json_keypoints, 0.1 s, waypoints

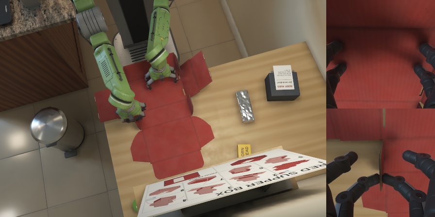R 684 -125 69, 0 0 -100, 0 100 0, 64, tips 18 -40 146, 18 39 146, -18 8 142, -18 -7 142. L 537 36 16, 1 -1 -100, 1 100 -1, 111, tips 18 63 146, 18 -64 147, -18 -63 147, -18 62 146. Base. Camera 1058 0 1253, -30 0 -95, 26 96 -8
{"right": {"points": [683.9, -125.0, 189.4, 683.9, -166.8, 69.4, 683.9, -83.2, 69.4], "thumb": [18.4, -40.2, 146.5], "index": [18.4, 39.4, 146.4], "middle": [-18.4, 7.7, 142.2], "ring": [-18.4, -6.8, 142.0]}, "left": {"points": [535.2, 36.3, 136.4, 537.4, 101.0, 16.1, 536.4, -29.7, 16.8], "thumb": [18.5, 63.1, 146.2], "index": [18.4, -63.6, 146.9], "middle": [-18.4, -62.6, 146.7], "ring": [-18.4, 62.5, 146.4]}, "base": [0.0, 0.0, 0.000]}

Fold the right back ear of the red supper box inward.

{"right": {"points": [685.5, -125.8, 187.7, 684.5, -166.3, 67.3, 685.1, -83.3, 68.0], "thumb": [18.3, -40.4, 146.5], "index": [18.4, 39.7, 146.4], "middle": [-18.4, -4.9, 136.7], "ring": [-18.4, 6.0, 136.7]}, "left": {"points": [531.1, 37.1, 119.9, 533.2, 94.7, -0.3, 532.2, -21.2, 0.1], "thumb": [18.5, 63.9, 146.2], "index": [18.4, -57.3, 149.1], "middle": [-18.4, -63.3, 146.8], "ring": [-18.4, 56.3, 147.6]}, "base": [-0.1, -0.1, 0.000]}
